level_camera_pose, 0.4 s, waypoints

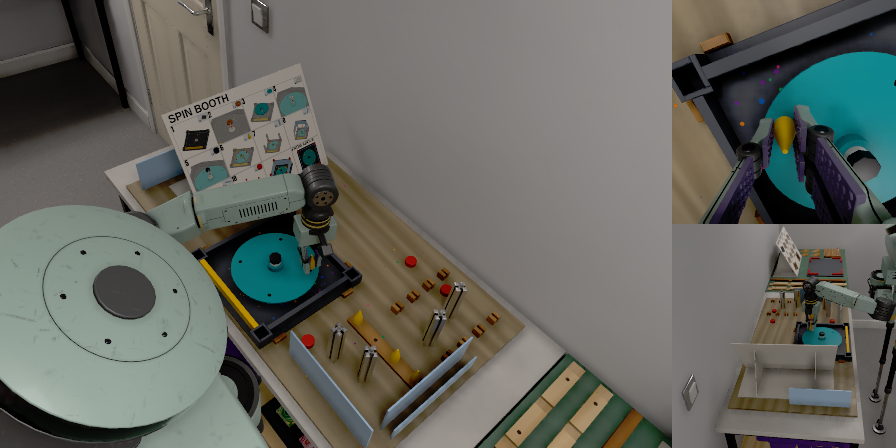R 31 950 738, 0 100 0, -94 0 -35, 18. Base. Camera 1023, 7 74 67, 100 -9 0
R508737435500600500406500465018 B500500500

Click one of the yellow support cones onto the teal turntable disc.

R508741435500600500406500465009
